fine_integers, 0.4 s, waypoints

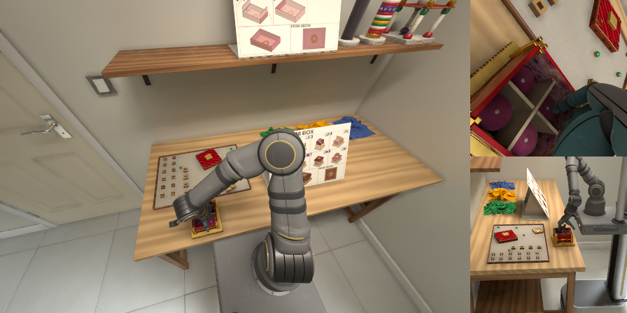R 272 192 69, -34 -21 -92, 94 -16 -31, 61, tips 13 -11 103, 13 89 104, 6 36 62. Base. Camera 16 142 715, 65 -15 -75, -23 -97 0
27205,19155,6892,-22628,-19846,6154,6080,1267,-1071,10295,1267,8922,10373,563,3616,6172,0,0,0

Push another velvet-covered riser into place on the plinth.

27118,19156,5868,-22593,-19788,6105,6108,1272,-1084,10291,1284,8841,10367,565,3660,6117,0,14,1
